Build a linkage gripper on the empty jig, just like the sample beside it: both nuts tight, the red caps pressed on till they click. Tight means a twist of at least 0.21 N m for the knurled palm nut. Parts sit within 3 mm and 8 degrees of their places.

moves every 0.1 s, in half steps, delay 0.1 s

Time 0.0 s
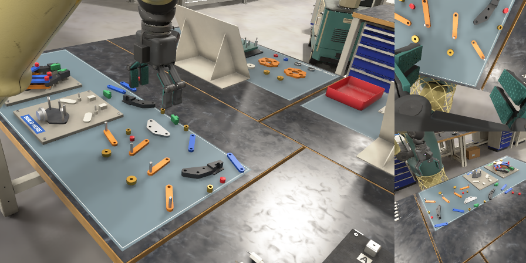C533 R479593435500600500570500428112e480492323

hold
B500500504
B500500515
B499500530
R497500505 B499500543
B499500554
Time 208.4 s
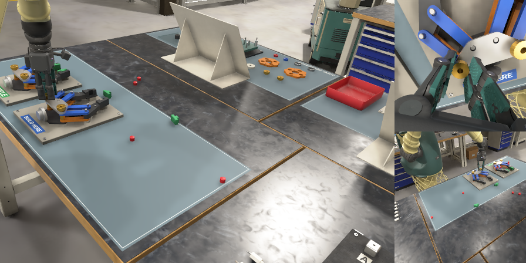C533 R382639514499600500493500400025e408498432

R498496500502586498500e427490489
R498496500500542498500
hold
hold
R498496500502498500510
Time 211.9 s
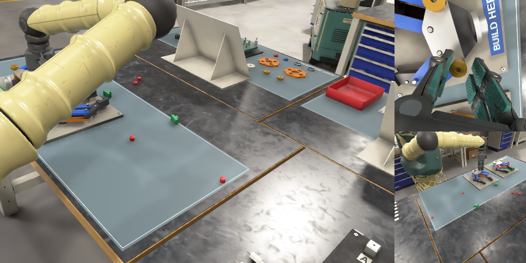C533 R382639514500600500402500479033e475549445

R500500500500572500500e489478498
R498498500500598500500
R494498499500604500500e483466495
R494498499502604500500e483470495
R494498499502604500500
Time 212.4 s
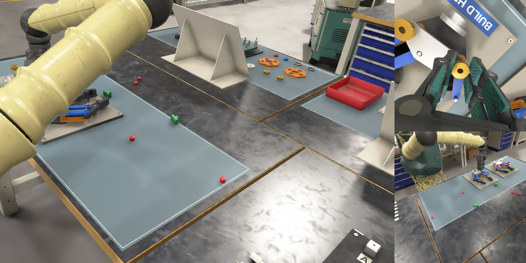C533 R382639514500600500414500551025e472543444

R494498499500604500500e475462496
R494498499500604500500
R494498499502604500500e471460495
R494498499502608500500
R494498499500608500500e464456492
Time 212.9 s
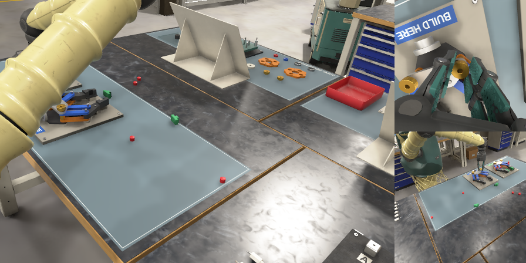C533 R382639514500600500506500600025e464531442

R494498499500608500500
R494498499502610500500e456452491
R496498499502610500500
R496498499502608500500e448450490
R496498499500608500500
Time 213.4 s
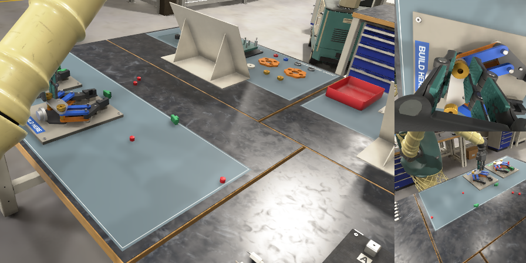C533 R382639514500600500589500546025e452518440

R496498499500610500500e433452488
R496498499500610498500
R496498499500610498500e425456488
R496498499500610498500
R496496501500608498500e419460487
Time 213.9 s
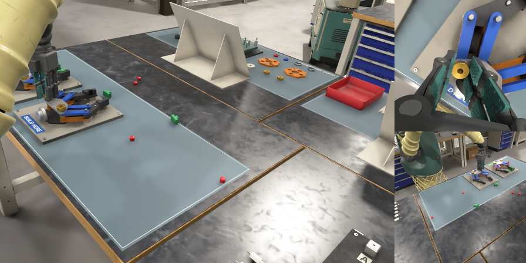C533 R382639514499600500584500446025e434506436

R496496501502608498500
R498496500502608498500e413468486
R498496500500608498500
R498496500500608498500
R498496500502610498500e406480485
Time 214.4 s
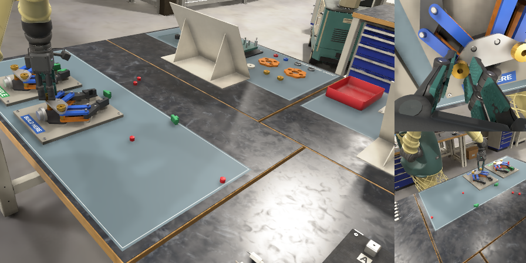C533 R382639514499600500497500400025e410498433

R498496500502592498500
R498496500502548498500
hold
R498496500500500500500
hold
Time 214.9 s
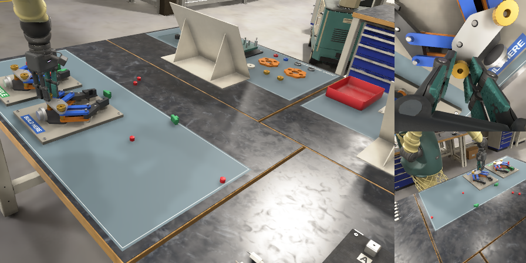C533 R382639514500600500455500411025e400497431

hold
R498494500500496500510
R498494500500488500508
R500498498500452500500
R500502498500414500500e575512510
R502502500498396500500
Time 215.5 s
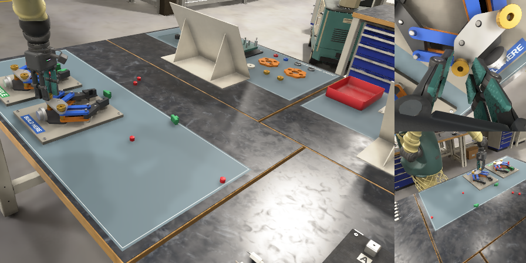C533 R381639513501600500480500402033e408497432

R502500500498394500500
R498500500498394502500e585524515
R498500500498394502500e588532516
R500502502500396500500e583534515
R500502500500396500500
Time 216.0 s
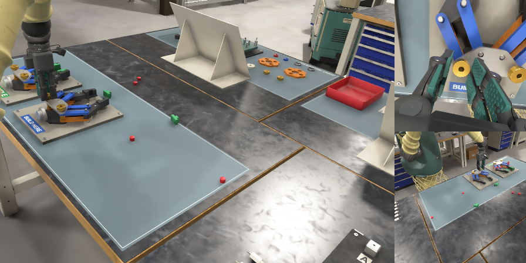C533 R382639514500600500573500431033e432505436

R498500498500394500500
R498500498500394500500e571544513
R500500500498396500500
R500502500498396500500e563550512
R498500500500394500500
